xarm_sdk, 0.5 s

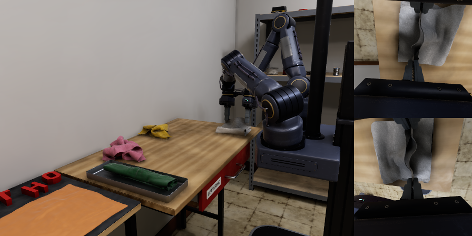R 306 -206 855, 0 30 -95, 2 -95 -30, 3. L 422 -210 856, -5 21 -98, -1 98 21, 2. Base. Camera -107 1166 1219, 52 -82 -24, -85 -53 -3
right.set_servo_cartesian([305.8, -206.0, 854.8, -162.3, -0.1, 1.0])
right.set_gripper_position(20)
left.set_servo_cartesian([422.0, -210.0, 856.4, 167.8, -2.7, -178.7])
left.set_gripper_position(15)
base.move(0.0, 0.0, 0.0)

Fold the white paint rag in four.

right.set_servo_cartesian([306.0, -212.7, 850.2, -161.5, -0.1, 1.0])
right.set_gripper_position(25)
left.set_servo_cartesian([422.5, -216.6, 851.5, 167.8, -2.7, -178.7])
left.set_gripper_position(23)
base.move(0.0, -0.1, 0.0)
